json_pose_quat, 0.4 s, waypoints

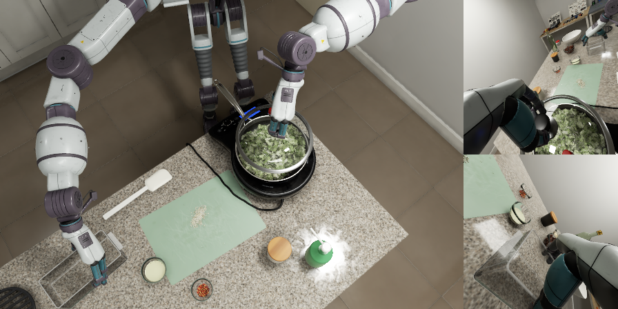R 962 -626 991, 25 -38 -89, 85 52 1, 119, tips 21 -16 151, 30 132 153, 5 118 156. L 699 47 1195, 1 0 -100, -95 33 -1, 32, tips 20 -29 153, 34 -82 154, 9 -81 155. Base. Camera 1247 -213 2250, -41 8 -91, 21 98 0
{"right": {"position": [0.962, -0.626, 0.991], "rotation": [0.209, 0.477, 0.847, -0.109], "gripper": 0.119, "thumb": [0.021, -0.016, 0.151], "index": [0.030, 0.132, 0.153], "middle": [0.005, 0.118, 0.156]}, "left": {"position": [0.699, 0.047, 1.195], "rotation": [0.004, -0.581, 0.814, -0.002], "gripper": 0.032, "thumb": [0.020, -0.029, 0.153], "index": [0.034, -0.082, 0.154], "middle": [0.009, -0.081, 0.155]}, "base": [0.000, 0.000, 0.000]}

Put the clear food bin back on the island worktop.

{"right": {"position": [0.962, -0.626, 0.985], "rotation": [0.210, 0.477, 0.846, -0.109], "gripper": 0.106, "thumb": [0.021, 0.012, 0.156], "index": [0.029, 0.102, 0.159], "middle": [0.005, 0.102, 0.155]}, "left": {"position": [0.698, 0.047, 1.197], "rotation": [0.003, -0.582, 0.813, -0.001], "gripper": 0.017, "thumb": [0.024, -0.059, 0.144], "index": [0.031, -0.063, 0.149], "middle": [0.008, -0.067, 0.149]}}
